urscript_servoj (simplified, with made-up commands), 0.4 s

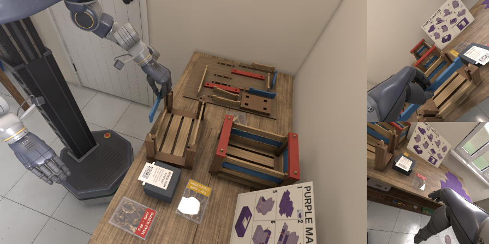R joints 83 28 -77 139 27 -103 18, 357 -236 193, 0 0 -100, 100 0 0, 96, tips 15 -12 123, 21 106 124, 4 106 125, -13 107 122, -28 104 102. L joints 40 49 -58 123 21 -112 45, 458 184 247, 6 3 -100, -98 -16 -7, 3, tips 16 -38 125, 21 -57 126, 4 -54 126, -13 -51 121, -27 -52 110. Torso joints 576. Base. Camera 841 -274 826, -31 54 -78, 82 57 6
right: servoj([1.4445, 0.4880, -1.3391, 2.4341, 0.4644, -1.8048, 0.3176])
right: rq_move(0)
right: set_thumb([0.015, -0.012, 0.123])
right: set_index([0.021, 0.106, 0.124])
right: set_middle([0.004, 0.106, 0.125])
right: set_ring([-0.013, 0.107, 0.122])
right: set_little([-0.028, 0.104, 0.102])
left: servoj([0.6942, 0.8615, -1.0074, 2.1461, 0.3722, -1.9482, 0.7873])
left: rq_move(248)
left: set_thumb([0.016, -0.038, 0.125])
left: set_index([0.021, -0.057, 0.126])
left: set_middle([0.004, -0.054, 0.126])
left: set_ring([-0.013, -0.051, 0.121])
left: set_little([-0.027, -0.052, 0.110])
set_torso([0.576])
set_base([0.000, 0.000, 0.0000])

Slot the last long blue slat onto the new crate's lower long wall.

right: servoj([1.4426, 0.4898, -1.3346, 2.4339, 0.4683, -1.8059, 0.3183])
left: servoj([0.7366, 0.7297, -1.1607, 2.1158, 0.2270, -1.8150, 0.8044])
left: rq_move(255)
left: set_thumb([0.015, -0.056, 0.118])
left: set_index([0.020, -0.046, 0.121])
left: set_middle([0.004, -0.051, 0.124])
left: set_ring([-0.012, -0.048, 0.120])
left: set_little([-0.027, -0.053, 0.110])
set_base([0.000, 0.000, 0.0002])
